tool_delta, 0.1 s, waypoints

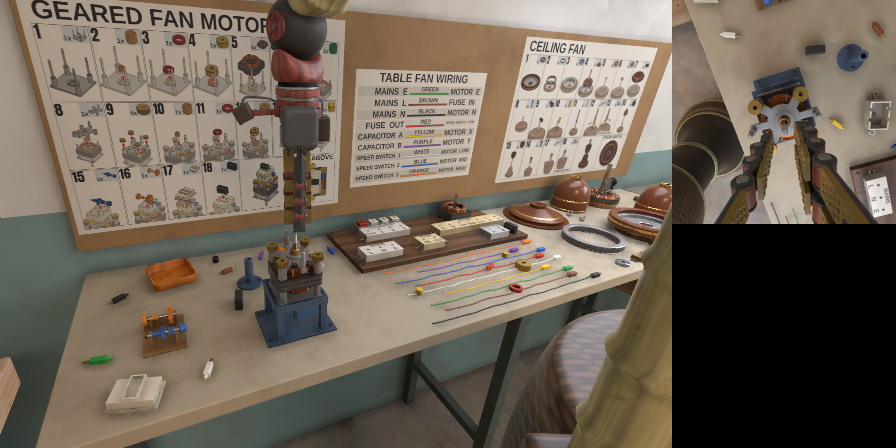R -53 241 568, 1 100 0, -17 0 98, 22. Camera 459, 2 41 91, 100 -4 0

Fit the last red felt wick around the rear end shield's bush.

R481502491501500500520
